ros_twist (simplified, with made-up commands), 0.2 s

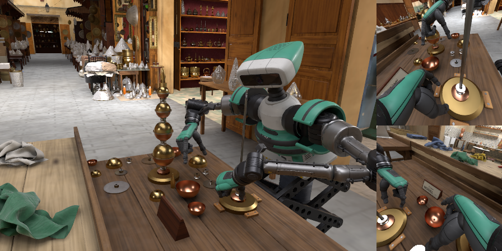R 488 -37 147, -17 39 -91, 92 39 0, 72, tips 15 -12 123, 15 105 124, 6 44 74, -10 40 66, -21 39 59. L 437 153 73, -37 -22 -90, -52 85 0, 33, tips 15 -14 125, 15 -81 126, 7 -43 69, -10 -41 61, -22 -40 55. Base. Camera 950 877 578, -41 -87 -29, -91 42 2

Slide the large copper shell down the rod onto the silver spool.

right_twist: {linear: {x: 0.114, y: 0.046, z: -0.158}, angular: {x: 0.01, y: 0.00, z: -0.51}}
right_gripper: {position: 0.072}
right_thumb: {thumb_x: 0.000, thumb_y: 0.000, thumb_z: 0.000}
right_index: {index_x: 0.000, index_y: 0.000, index_z: 0.000}
right_middle: {middle_x: 0.000, middle_y: 0.000, middle_z: 0.000}
right_ring: {ring_x: 0.000, ring_y: 0.000, ring_z: 0.000}
right_little: {little_x: 0.000, little_y: 0.000, little_z: 0.000}
left_twist: {linear: {x: 0.122, y: 0.078, z: 0.038}, angular: {x: -0.01, y: 0.00, z: 0.61}}
left_gripper: {position: 0.050}
left_thumb: {thumb_x: -0.001, thumb_y: 0.024, thumb_z: 0.000}
left_index: {index_x: 0.000, index_y: -0.022, index_z: 0.001}
left_middle: {middle_x: 0.000, middle_y: -0.005, middle_z: 0.005}
left_ring: {ring_x: 0.005, ring_y: 0.012, ring_z: 0.021}
left_little: {little_x: 0.002, little_y: 0.003, little_z: 0.017}
cmd_vel: {linear: {x: 0.000, y: 0.000}, angular: {z: 0.00}}
